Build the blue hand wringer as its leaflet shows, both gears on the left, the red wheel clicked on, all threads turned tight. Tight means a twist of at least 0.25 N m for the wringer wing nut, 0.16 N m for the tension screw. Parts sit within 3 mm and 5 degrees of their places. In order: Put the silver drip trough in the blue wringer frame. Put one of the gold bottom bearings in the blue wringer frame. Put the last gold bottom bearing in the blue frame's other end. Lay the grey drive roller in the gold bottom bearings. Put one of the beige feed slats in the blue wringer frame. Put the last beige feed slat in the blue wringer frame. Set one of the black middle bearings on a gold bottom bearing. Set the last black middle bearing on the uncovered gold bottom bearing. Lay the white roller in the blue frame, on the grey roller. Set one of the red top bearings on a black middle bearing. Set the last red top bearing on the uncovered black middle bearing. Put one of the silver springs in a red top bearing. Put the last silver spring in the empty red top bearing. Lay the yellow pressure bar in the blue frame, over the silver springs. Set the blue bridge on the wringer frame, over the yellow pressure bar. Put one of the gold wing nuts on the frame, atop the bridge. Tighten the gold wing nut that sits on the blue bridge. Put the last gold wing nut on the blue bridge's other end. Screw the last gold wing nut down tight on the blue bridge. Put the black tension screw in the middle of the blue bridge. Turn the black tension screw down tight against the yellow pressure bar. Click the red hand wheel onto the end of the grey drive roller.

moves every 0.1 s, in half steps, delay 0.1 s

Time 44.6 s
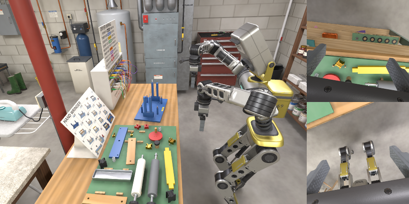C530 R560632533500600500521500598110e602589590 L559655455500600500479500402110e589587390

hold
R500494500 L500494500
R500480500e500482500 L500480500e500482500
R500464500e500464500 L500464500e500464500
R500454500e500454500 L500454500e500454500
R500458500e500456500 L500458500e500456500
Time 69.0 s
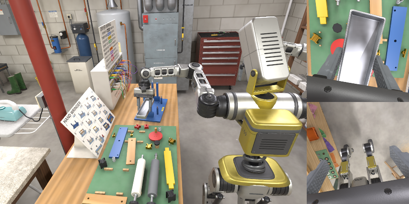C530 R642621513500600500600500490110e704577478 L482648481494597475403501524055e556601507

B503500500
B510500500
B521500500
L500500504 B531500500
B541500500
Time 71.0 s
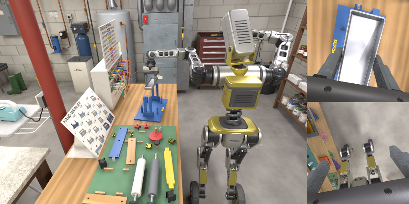C530 R650621602500600500600500491110e712577567 L490648569494597475403500524055e564601596

hold
hold
hold
hold
L498516499
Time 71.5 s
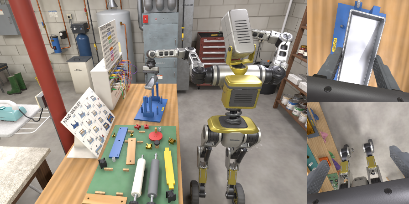C530 R650621602500600500600500491110e712577568 L490648570494597475403500524055e564601597

L496532495500498500500
L496544495
L496548498502498501500
L498546499
L500542500
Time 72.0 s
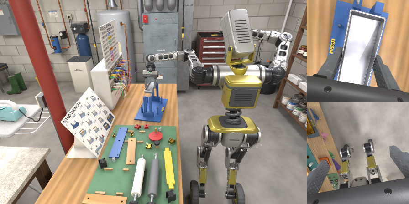C530 R650621602500600500600500491110e712577568 L489658569494597475403500523055e563606597

L500542500
L500540500
L500536500
L500530500
L500516500
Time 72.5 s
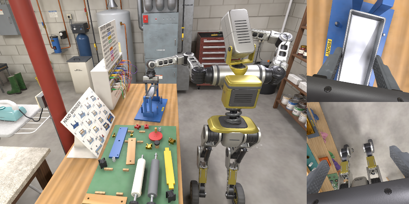C530 R650621602500600500600500491110e712577568 L489669569494597475403500523055e563612598

L500504500
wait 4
L499500497
hold
hold
hold
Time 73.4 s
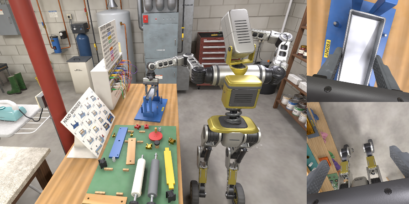C530 R650621602500600500600500491110e712577568 L489671569494597476403500523055e562612598

L500508500
L500518500
L500528500
L500538500
L500556500
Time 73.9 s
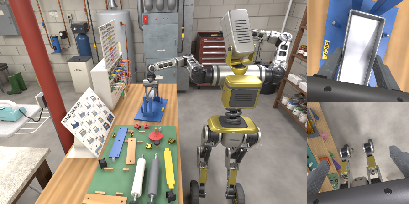C530 R650621602500600500600500491110e712577568 L489675569494597476403500523055e562614598

L500570500
L500576500
L500574500
L501560498
L502542501
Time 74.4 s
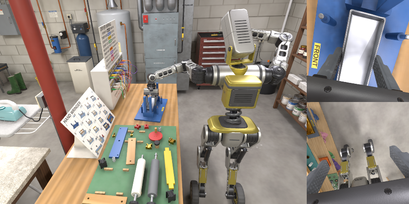C530 R650621602500600500600500491110e712577568 L489696569494597475403500523055e561625597

L502528501
L500520500
L500518500
L500514500
L500508500
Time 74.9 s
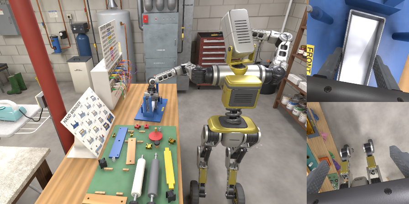C530 R650621602500600500600500491110e712577568 L489701569494597476403500523055e560628596

hold
hold
hold
L500500500500500500510
hold
hold
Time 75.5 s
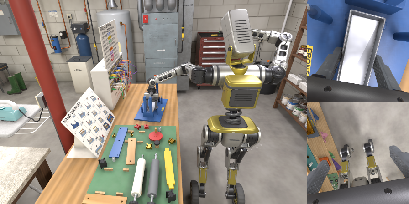C530 R650621602500600500600500491110e712577568 L489702569494597476403500523065e560629596

hold
L500492500
L500476500
L503456499498498499500
L505436496497494501500
L516428483496486500500
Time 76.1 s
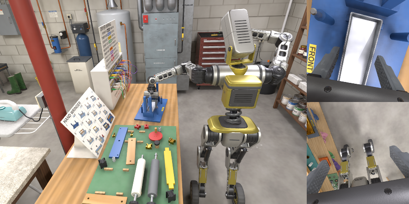C530 R650621602500600500600500491110e712577568 L489695569495597475402500522065e561624597

L534428461493478501500
L553444442490472502482
L568468430488470501500
L570488422488470498500
L567502415488468498500e521510499
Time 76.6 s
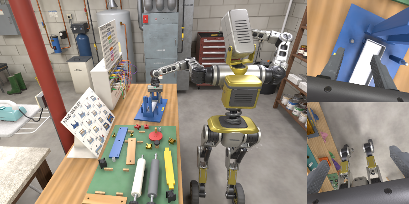C530 R650621602500600500600500491110e712577568 L500681557499595468400500502047e568620598

L560510412488468498500e501514498
L549514406486468497500e480520499
L539516401487466495500e456532497
L531518399487466495500e437532494
L524518398488466496500e423538487
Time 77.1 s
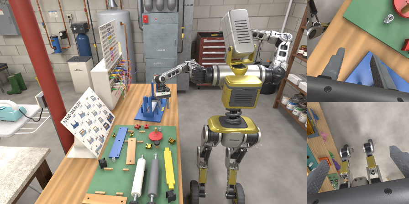C530 R650621602500600500600500491110e712577568 L515684530514590458405500469047e562626597

L520518397489468494500e410542478
L514520399489468494500
L510522399489468494500
L505522399490468493500
L505520399490470493500
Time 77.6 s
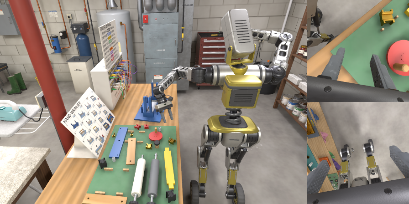C530 R650621602500600500600500491110e712577568 L519689505530585457417500444047e541636590

L504520403490472493500
L503520409492474494500
L502516422494480495500
L503512443495486497500
L502506467498492499500
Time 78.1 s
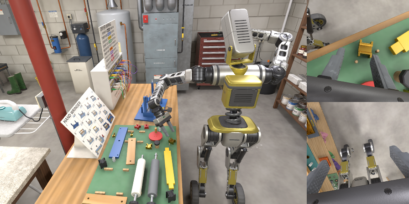C530 R650621602500600500600500491110e712577568 L520695480546579460434501425047e516643570

L500502487
hold
hold
hold
L501518503498500499500
L501534503
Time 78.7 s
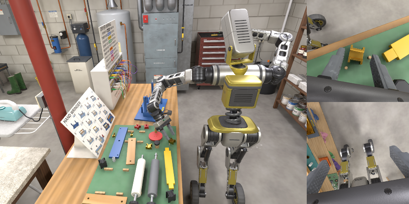C530 R650621602500600500600500491110e712577568 L520696475548579461437500422047e513644566

L500534500
L500526500499500502500
L500516500
hold
hold
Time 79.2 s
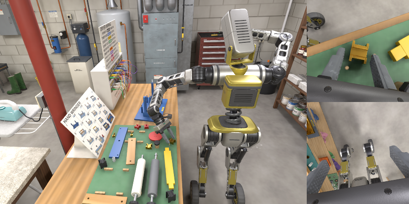C530 R650621602500600500600500491110e712577568 L521703475548579461437499422047e514646565

hold
L500500500500500500470
hold
hold
hold
L500492500
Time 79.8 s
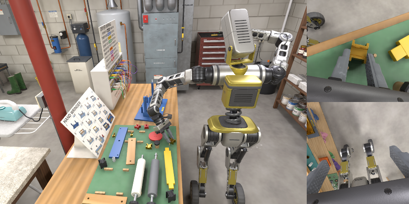C530 R650621602500600500600500491110e712577568 L521703475548579461437499422029e514646565

L500476500
L497454505500498500500
L491434518500494500500e504488513
L481426535501492498500
L471428555501488498500
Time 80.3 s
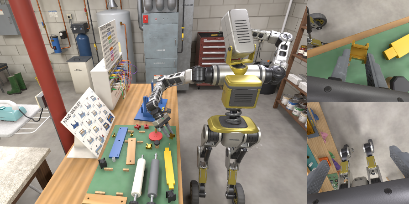C530 R650621602500600500600500491110e712577568 L519692478548579462439499421029e514643567

L463432571500486500500
L457438577500486500500
L456442581501484498500
L456444583501484498500
L455446585500484500500e508454527
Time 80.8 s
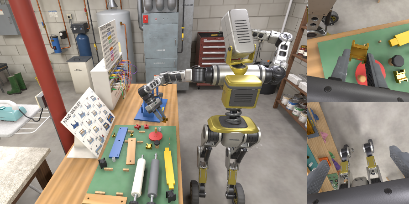C530 R650621602500600500600500491110e712577568 L507673500554579469450500413029e519637576

L455446585500484500500e500428525
L455444582501484498500e498410521
L456444581500484500500e501406516
Re499500502 L455444582500484500500e501404507
L455444582500484500500e499404497
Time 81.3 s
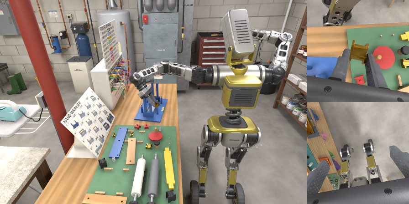C530 R650620602500600500600500491110e712577568 L497659520557579477462500407029e519619581

L455446582500486500500e498410490
L454450584500486500500e498418483
L456464581500488500500e492428476
L461490570502490501500e487450473
L474516550502492501500e486476479
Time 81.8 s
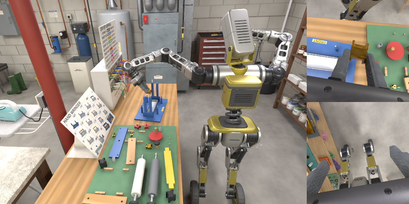C530 R650621602500600500600500491110e712577568 L484647542560578483474499403029e519596578

L488534523
L497542505
L500540500
L500528500
L500512500
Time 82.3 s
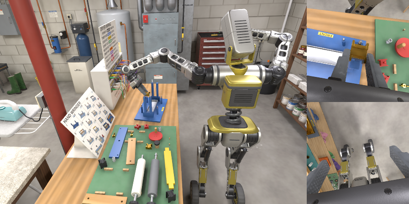C530 R650621602500600500600500491110e712578568 L482656547560579486477500403029e516596575

hold
hold
L500500500
L500504500501498498500
L499508502
L499510502
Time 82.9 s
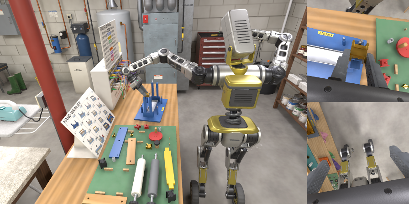C530 R650621602500600500600500491110e712578568 L482658547561578486478500403029e516597575

L500512500
L500512500
L500510500501500498500
L500508500
hold
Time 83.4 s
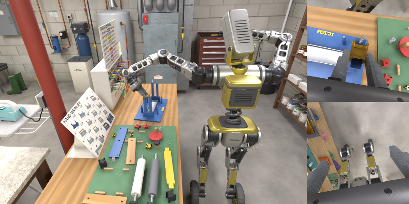C530 R650621602500600500600500491110e712578568 L482661547561578487478501403029e515598575

hold
hold
L500518500
L500536500
L499550502
L500556500
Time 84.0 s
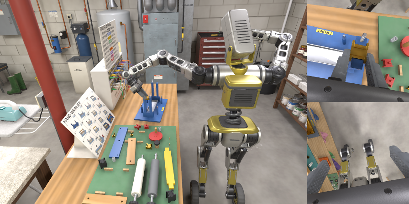C530 R650621602500600500600500491110e712578568 L482665547561578487477501403029e514600575

L500558500501500503500e489520494
L499558502e489518492
L499560502
L499558502
L500550500
